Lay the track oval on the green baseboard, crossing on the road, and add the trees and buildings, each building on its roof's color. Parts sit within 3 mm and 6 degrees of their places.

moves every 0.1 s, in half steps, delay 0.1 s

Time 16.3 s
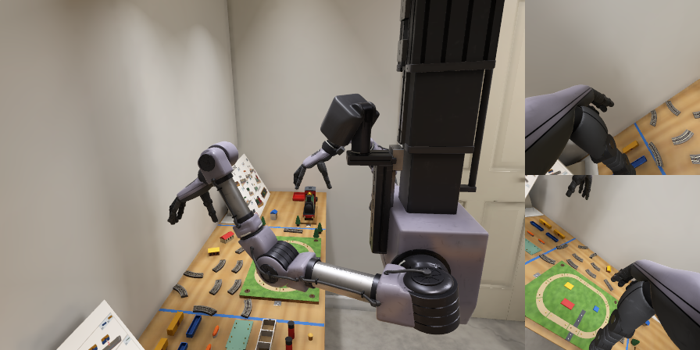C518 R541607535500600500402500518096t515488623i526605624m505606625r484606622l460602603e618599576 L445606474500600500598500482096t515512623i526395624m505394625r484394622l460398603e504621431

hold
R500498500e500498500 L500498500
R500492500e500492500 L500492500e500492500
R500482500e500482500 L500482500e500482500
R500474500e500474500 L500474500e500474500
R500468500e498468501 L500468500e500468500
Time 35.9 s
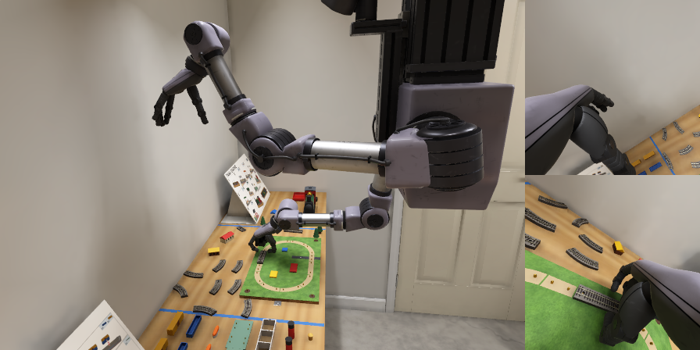C518 R492681550499600501409499542021t515521609i523571610m505544573r489540565l473537559e591626511 L445533474500600500598500482096t515512623i526395624m505394625r484394622l460398603e504548431

R553486574500562498500
R553488574500562498500
R551492571502562500500
R555494574502564500500
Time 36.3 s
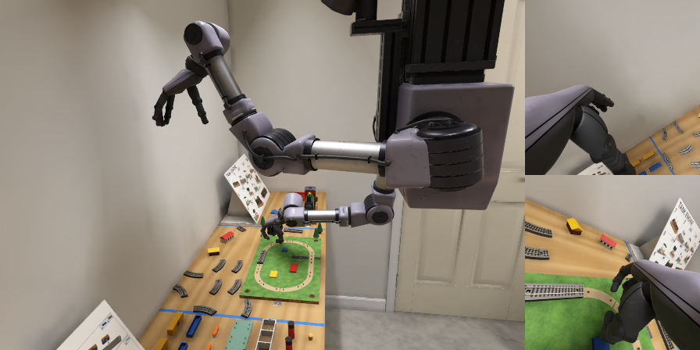C518 R503677565499600500436499577020t516523608i523571610m505544574r489540566l473537559e596625517 L445533474500600500598500482096t515512623i526395624m505394625r484394622l460398603e504548431

R553496574500562498500
R552496576500564498500
R551498573500562500500
R552502569500560500500
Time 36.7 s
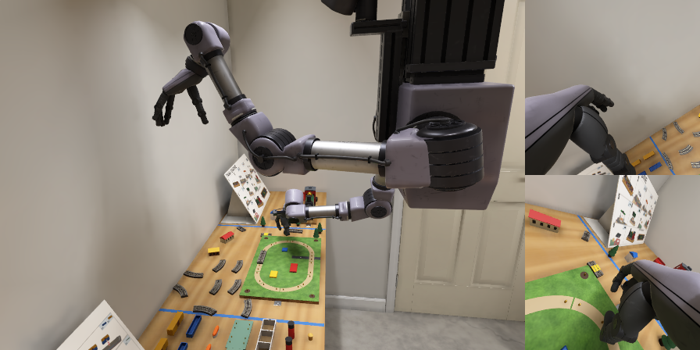C518 R515676582499600501479499598020t516523608i523571610m505544574r489540566l473537559e597622525 L445533474500600500598500482096t515512623i526395624m505394625r484394622l460398603e504548431

R546504566500556498500
R537506552500544498500
R528510537500532500500
R519512523500520500500
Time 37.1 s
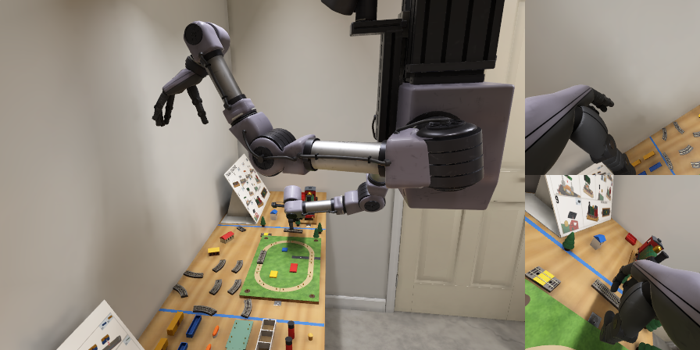C518 R525677595500600500519500598020t516523608i523571610m505544574r489540566l473537559e593619533 L445533474500600500598500482096t515512623i526395624m505394625r484394622l460398603e504548431

R506508510500510500500
hold
hold
hold
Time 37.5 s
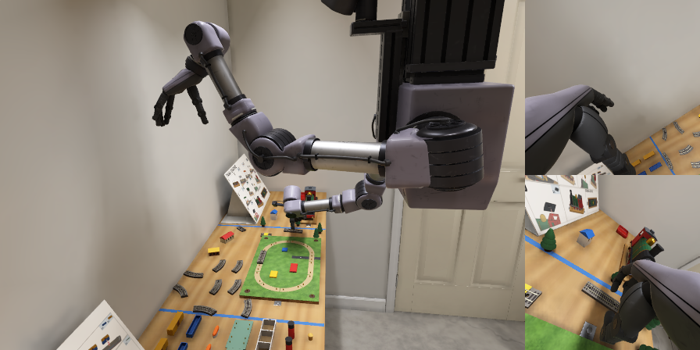C518 R527679599499600500528500596020t516523608i523571610m505544574r489540566l473537559e592618534 L445533474500600500598500482096t515512623i526395624m505394625r484394622l460398603e504548431

R498528500499500498500
R496552499
R495544497
R499524498
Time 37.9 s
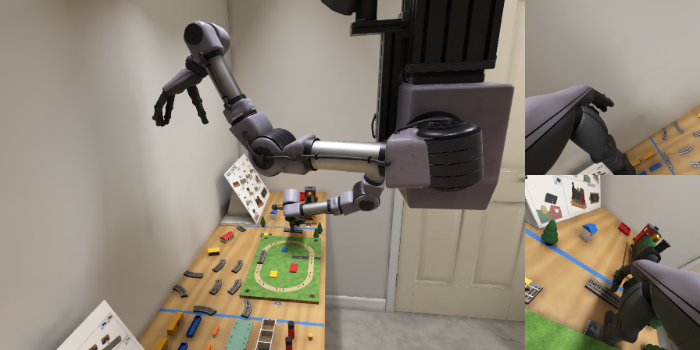C518 R527685598500600500528500596020t516523608i523571610m505544574r489540566l473537559e588619532 L445533474500600500598500482096t515512623i526395624m505394625r484394622l460398603e504548431

R500510500
R500506502
R495504503
R490504506
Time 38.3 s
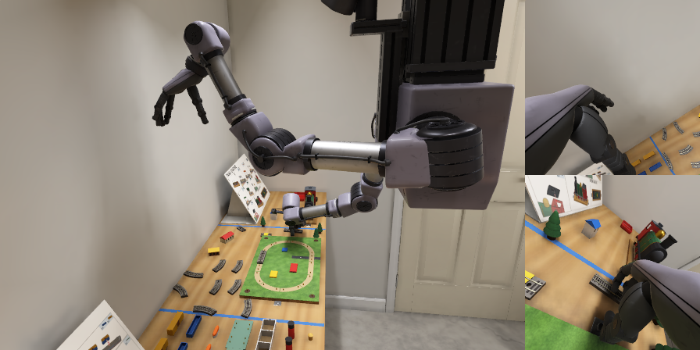C518 R526687599500600500528500596019t516523608i523569608m505544574r489540566l473537559e587619531 L445533474500600500598500482096t515512623i526395624m505394625r484394622l460398603e504548431

R488504507i500502502
R490504508
Ri500503503
R498502500
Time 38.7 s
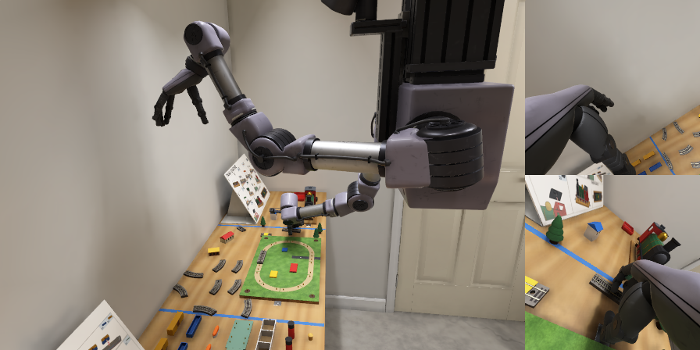C518 R524687601500600500528500596019t516523608i523569608m505544574r489540566l473537559e583618532 L445533474500600500598500482096t515512623i526395624m505394625r484394622l460398603e504548431

R500494498i500503503
R500484500i500503502
R500478518500504500500
R498476534502508499500i500499499
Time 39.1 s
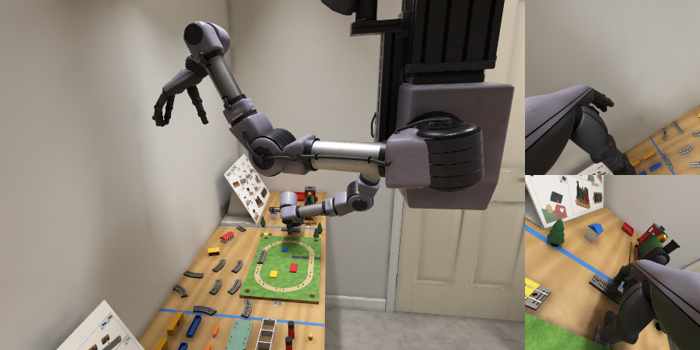C518 R524686601500600500528500596020t516523608i523572611m505544574r489540566l473537559e584618532 L445533474500600500598500482096t515512623i526395624m505394625r484394622l460398603e504548431

R496480534
R497490522500504500500i500499499
R500498510i500499499
hold
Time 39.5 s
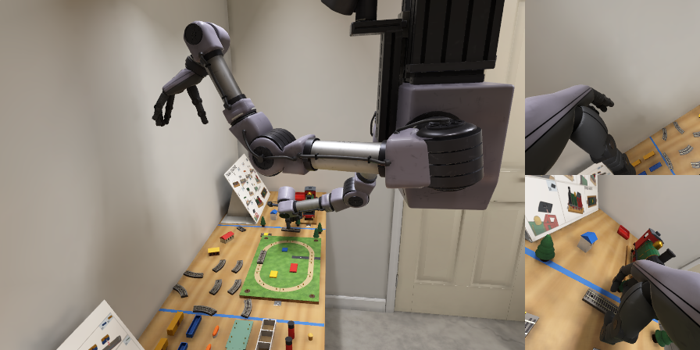C518 R523682607501600501533499595020t516522608i523571610m505544574r489540566l473537559e581615536 L445533474500600500598500482096t515512623i526395624m505394625r484394622l460398603e504548431

hold
hold
R504522499502504500500
R509544498502506500500
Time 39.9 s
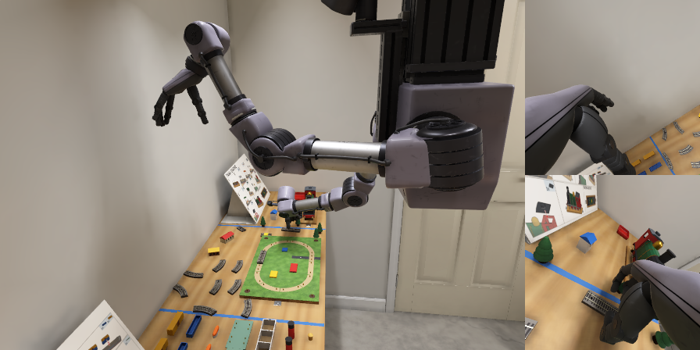C518 R523682607501600501533499594020t516522608i523570609m505544574r489540566l473537559e580615536 L445533474500600500598500482096t515512623i526395624m505394625r484394622l460398603e504548431

R507540497
R502522499
R500510500
hold
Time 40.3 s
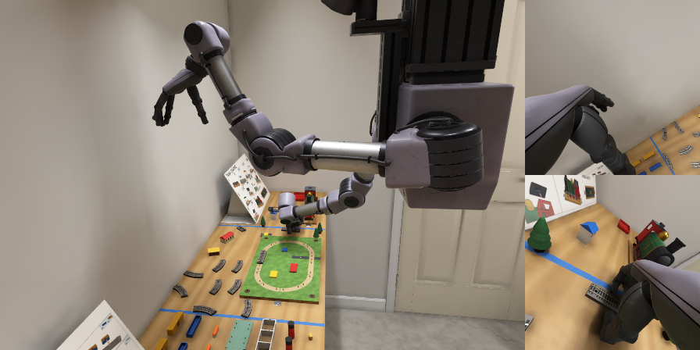C518 R524689607500600501535499594020t516522608i523570609m505544574r489540566l473537559e577615534 L445533474500600500598500482096t515512623i526395624m505394625r484394622l460398603e504548431

hold
Rt500501500i500498500
Rt500504500i499495500
Rt500508500i499492500
Rt500510500i499493500
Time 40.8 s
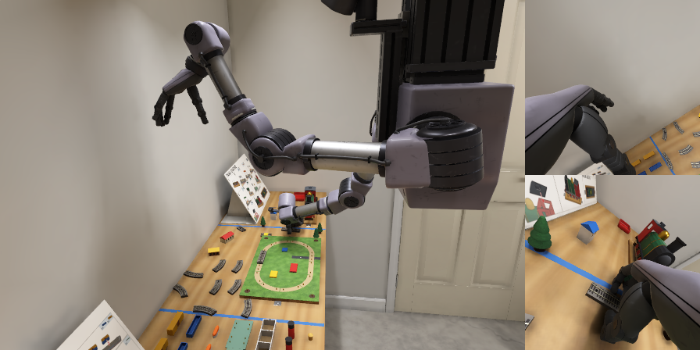C518 R524690607500600501535498594016t515525608i523567609m505544574r489540566l473537559e577615534 L445533474500600500598500482096t515512623i526395624m505394625r484394622l460398603e504548431

Rt500508500
Rt501496500i500499499
Rt501497499i500496498m500500498r500500498l500500498
Rt501498499m500500497r500500497
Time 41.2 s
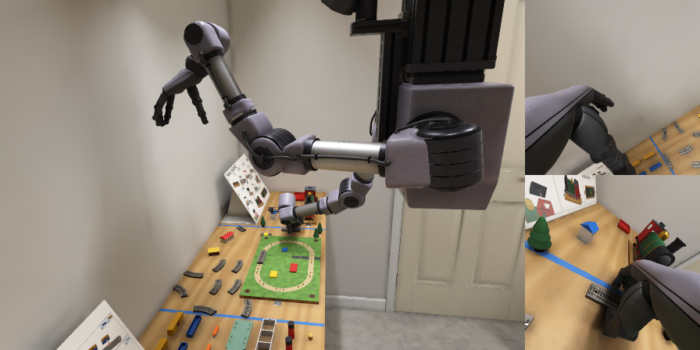C518 R525690607500600502535498594011t515528608i522564610m505544574r489540566l473537559e577615534 L445533474500600500598500482096t515512623i526395624m505394625r484394622l460398603e504548431

R500502500t500503499i499496499m500500497r500500497l500500497
Rt500504499i500496499m500500497r500500497
Rm500500497r500500497l500500498
Rt501504500i500496499m500500497r500500497l500500498
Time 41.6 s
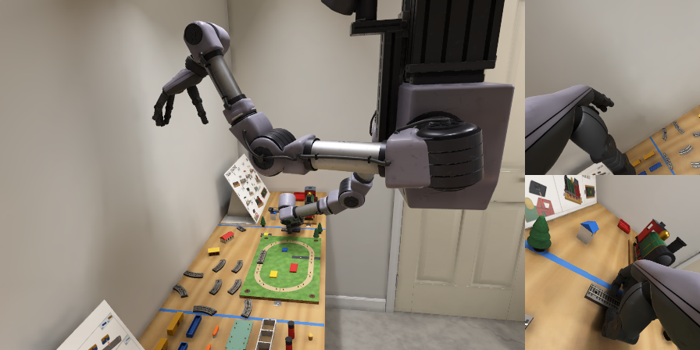C518 R525690607500600502535498594011t515527608i522562609m505544570r489540562l473537556e577615534 L445533474500600500598500482096t515512623i526395624m505394625r484394622l460398603e504548431

Rm500500497r500501497l500500498
Rm500500497l500501498
hold
R500500500m500501498r500501499l500501499
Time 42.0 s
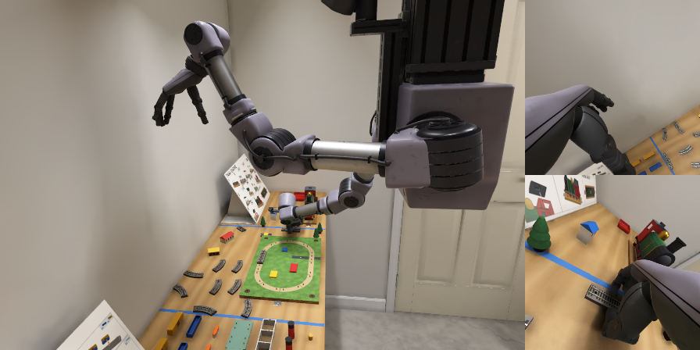C518 R525690607500600502535498594011t515527608i522562610m505544566r488541558l473538554e577615534 L445533474500600500598500482096t515512623i526395624m505394625r484394622l460398603e504548431

R500496500
R500486500
R501478496500498500500t501504498l500501499
R499472477500484500500
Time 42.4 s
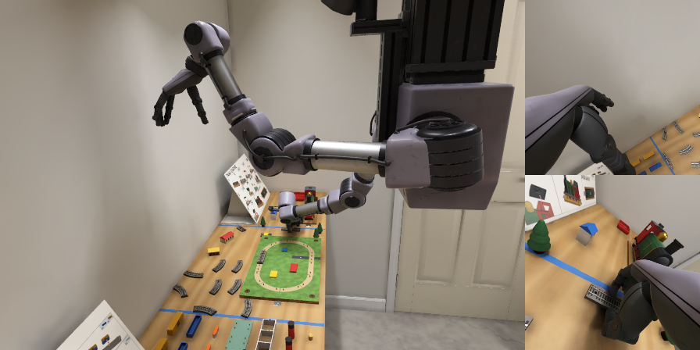C518 R525688607500600502535498594011t515527608i522562610m505545564r488542557l473539553e578615534 L445533474500600500598500482096t515512623i526395624m505394625r484394622l460398603e504548431

R498470454500468500500
R502476431498452500500
R503482417498442500500
R505490407500440500500
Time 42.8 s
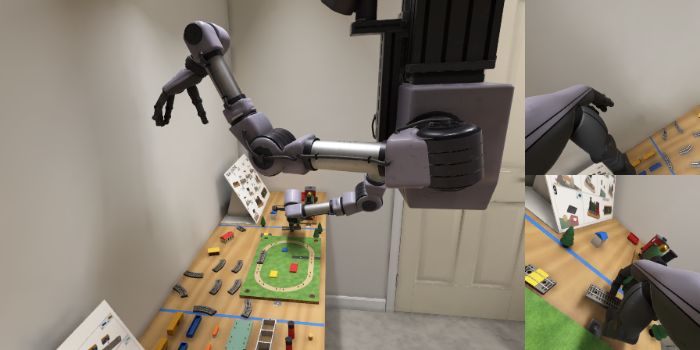C518 R525682596500600502508498600011t515528608i522562610m505545564r488542557l472540552e592619532 L445533474500600500598500482096t515512623i526395624m505394625r484394622l460398603e504548431

R506492403500438500500
R509494399498438500500
R512496402498442501500
R513498398498442501500
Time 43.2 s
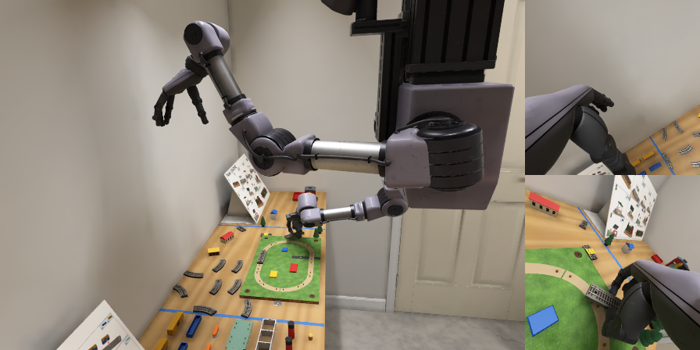C518 R526680575500600502464498593011t515528608i522562610m505545564r488542557l472540552e611621524 L445533474500600500598500482096t515512623i526395624m505394625r484394622l460398603e504548431

R516500395498442500500
R518502395498444500500
R521504394498444501500
R521506392498444501500
